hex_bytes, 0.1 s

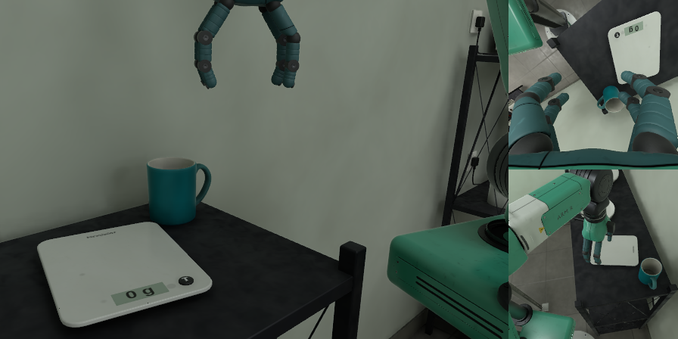R -10 53 628, 0 100 0, -97 0 -24, 89, tips 18 -55 148, 18 50 149, -18 50 149, -18 -50 149. Camera 1373, 1 28 96, 100 -3 0

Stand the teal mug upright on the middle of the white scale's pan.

7028838657FE7EA89A2D7800800800800800800800800800800800800
